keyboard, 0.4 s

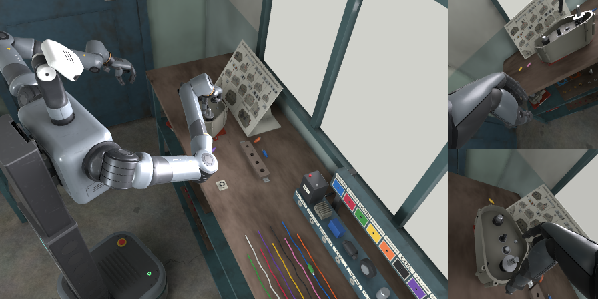R -8 1114 1249, 0 100 0, 45 0 89, 68, tips 17 -10 123, 29 104 124, 6 44 80, -13 40 67. L -401 1130 1411, 1 100 0, -82 1 -57, 22, tips 17 -27 124, 25 -66 124, 6 -66 125, -13 -40 66. Base. Camera 1303, 4 75 66, 100 -5 0

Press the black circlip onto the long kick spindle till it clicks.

R> d1 r1 s6 e1 x1 thumb -1 4 1 index -1 -5 1 middle 0 -1 -2
